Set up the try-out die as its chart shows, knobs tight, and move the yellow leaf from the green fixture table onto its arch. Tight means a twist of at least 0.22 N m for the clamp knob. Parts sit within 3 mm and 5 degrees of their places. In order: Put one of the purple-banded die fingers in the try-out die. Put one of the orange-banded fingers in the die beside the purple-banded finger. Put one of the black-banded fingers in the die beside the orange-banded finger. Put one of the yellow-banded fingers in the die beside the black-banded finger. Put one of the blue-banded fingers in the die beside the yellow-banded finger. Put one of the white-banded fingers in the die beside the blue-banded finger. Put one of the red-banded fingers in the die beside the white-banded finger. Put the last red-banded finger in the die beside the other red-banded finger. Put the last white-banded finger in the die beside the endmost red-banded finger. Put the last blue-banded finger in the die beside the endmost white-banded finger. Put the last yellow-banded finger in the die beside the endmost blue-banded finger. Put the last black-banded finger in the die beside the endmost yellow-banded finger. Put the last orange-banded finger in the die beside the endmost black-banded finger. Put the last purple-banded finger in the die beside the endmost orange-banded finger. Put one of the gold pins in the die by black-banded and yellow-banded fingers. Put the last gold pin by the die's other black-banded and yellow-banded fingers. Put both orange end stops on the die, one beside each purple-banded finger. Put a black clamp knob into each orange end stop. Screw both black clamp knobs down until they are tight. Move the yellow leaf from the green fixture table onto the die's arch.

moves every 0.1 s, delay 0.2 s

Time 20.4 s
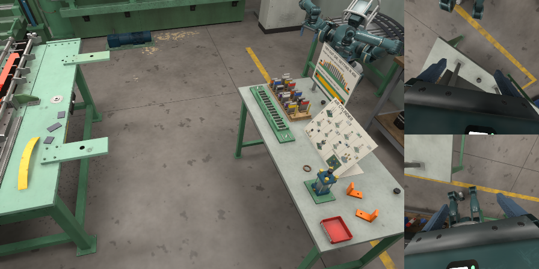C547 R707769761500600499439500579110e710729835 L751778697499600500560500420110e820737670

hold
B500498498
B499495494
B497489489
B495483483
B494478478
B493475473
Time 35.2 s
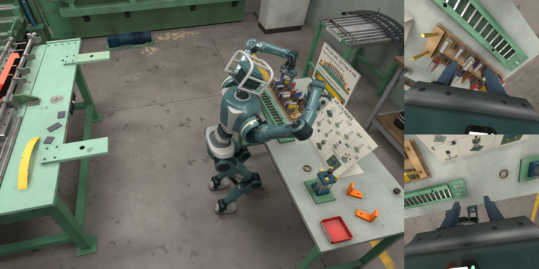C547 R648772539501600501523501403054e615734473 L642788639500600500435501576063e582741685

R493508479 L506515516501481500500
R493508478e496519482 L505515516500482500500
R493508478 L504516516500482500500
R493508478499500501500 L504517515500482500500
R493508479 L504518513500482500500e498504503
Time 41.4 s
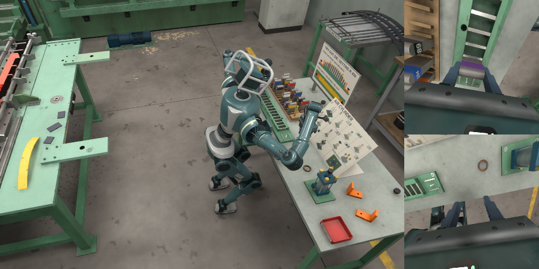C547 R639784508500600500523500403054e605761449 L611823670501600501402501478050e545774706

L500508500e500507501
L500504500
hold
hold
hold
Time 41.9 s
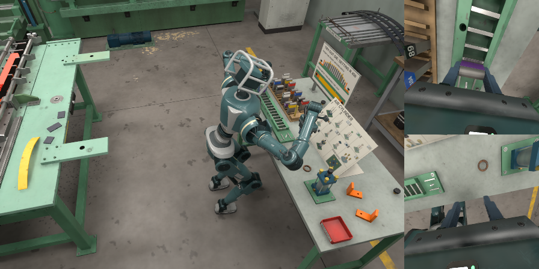C547 R638784508500600500523500403054e605761449 L611827670500600501402501479050e545776706

L500499500
hold
hold
hold
L500498500
hold
hold
hold
L500500500500500500511
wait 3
L500499500
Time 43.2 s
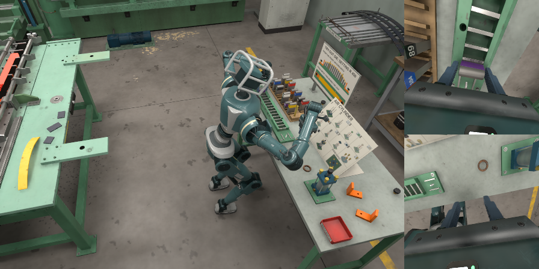C547 R638784508500600500523500403054e605761449 L611827670501600501402501478061e545776706

L500494500
L500487500
L500479500
L501474501500500500503
L505476505
L512481512
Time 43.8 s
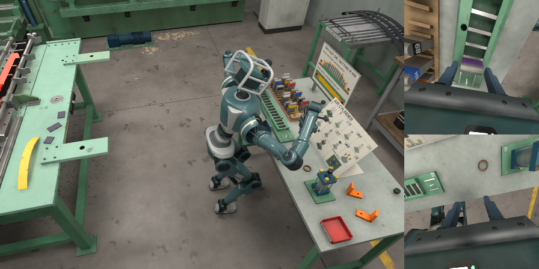C547 R638784508500600500523500403054e605761449 L611822670501600501402501478061e545775706

L521486522
L529489530
L533491534500499500500
L534494535e520485496
L533498535
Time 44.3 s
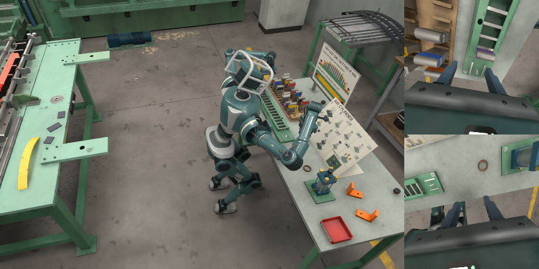C547 R638784508500600500523500403054e605761449 L620812679501600501402501478064e550771705

L531502533
L525509526
L519513519
L511515512
L505513506
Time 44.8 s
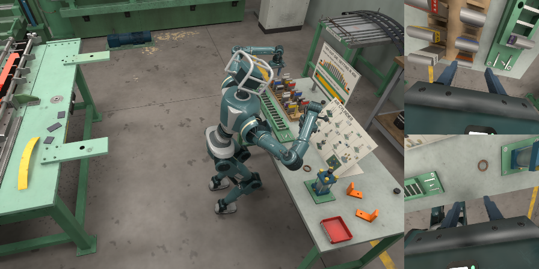C547 R639784508500600500523500403054e605761449 L636811696500600500403500478064e562765703

L501508502
L500503500500500500500
hold
hold
L500506500
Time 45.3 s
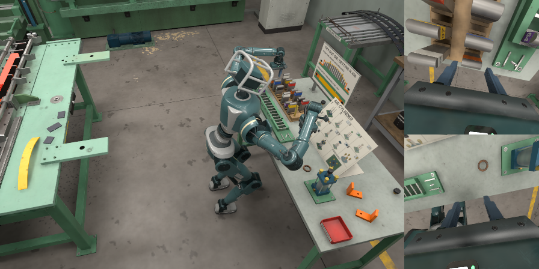C547 R638784508500600500523500403054e605761449 L640816699500600500403501478064e564766703

L500514500
L500521500
L500525500500501499500
L500522500
L500517500e500500500
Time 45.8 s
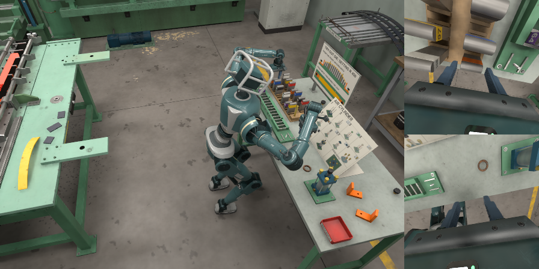C547 R638784508500600500523500403054e605761449 L640822699500600500403500478064e564768703

L500509500e501500500
Le501500500
hold
L500500500500500500460
L500500500500500500460
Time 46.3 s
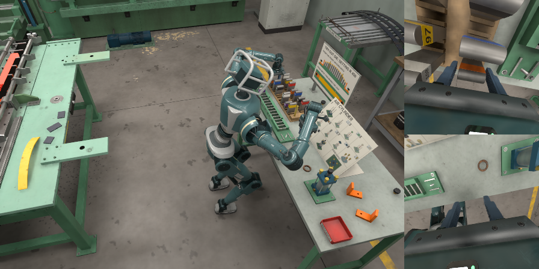C547 R639784508500600500523500403054e605761449 L640829699501600500402501479064e564769704

L500500500500500500460
L500500500500500500460
L500500500500500500490
L500500500500500500490
L500499500500500500490
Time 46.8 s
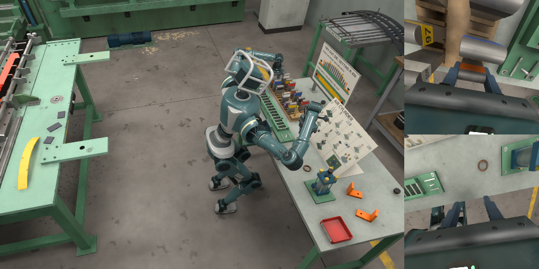C547 R639784508500600500523500403054e605761449 L640829699501600500402501479050e564769704

L500493500
L500484500
L501468499
L500455498
L498453495
L495457492
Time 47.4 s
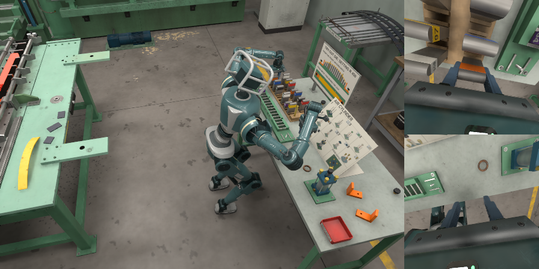C547 R639784509500600500523500403054e605761449 L640821699501600500402501479050e564768703

L491464487
L488468482e493489498
L485474478
L483479475
L478484470
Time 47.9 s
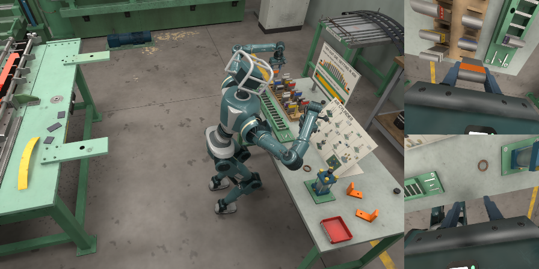C547 R639784509500600500523500403054e605761449 L635801692501600501402501479050e562762702

L475488465
L474493463
L475499465
L478506469499499500500
L481512473
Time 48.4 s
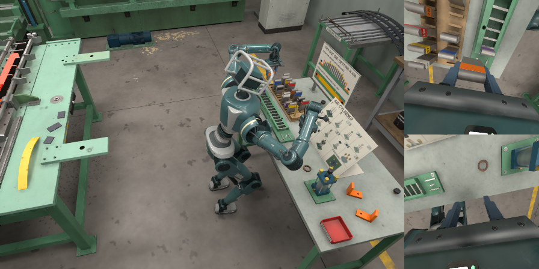C547 R639784508500600500523500403054e605761449 L622795675501600501402501479050e556762703

L485519479e494504501
L488525483
L492531488500500500500
L495535493
L497529497
